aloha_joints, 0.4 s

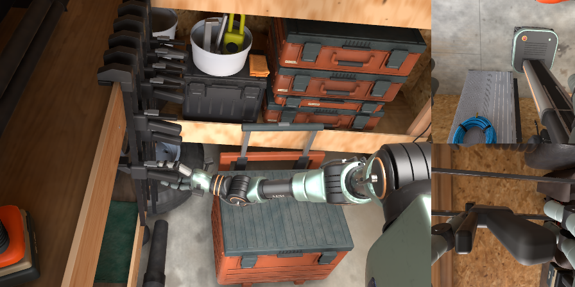R joints -12 31 57 -149 -33 -1, 471 -570 935, 96 -27 -9, -13 -11 -99, 78, tips 0 -47 144, 12 48 147, -12 48 147. L joints 14 125 137 125 -76 129, 306 327 1336, 0 0 -100, 0 -100 0, 126, tips 0 75 145, 12 -74 147, -12 -74 147. Torso joints 895. Camera 389 95 1901, -5 -63 -77, -100 -2 8
[0.243, 2.180, 2.399, 2.178, -1.323, 2.245, 1.00, 0.000, 0.075, 0.145, 0.012, -0.074, 0.147, -0.012, -0.074, 0.147, -0.210, 0.547, 1.002, -2.595, -0.584, -0.019, 0.62, 0.000, -0.047, 0.144, 0.012, 0.048, 0.147, -0.012, 0.048, 0.147, 0.895]

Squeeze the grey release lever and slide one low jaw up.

[0.210, 2.220, 2.381, 2.196, -1.286, 2.218, 1.00, 0.000, 0.075, 0.145, 0.012, -0.074, 0.147, -0.012, -0.074, 0.147, -0.207, 0.568, 1.074, -2.532, -0.494, -0.083, 0.61, 0.000, -0.048, 0.146, 0.012, 0.047, 0.147, -0.012, 0.047, 0.147, 0.895]
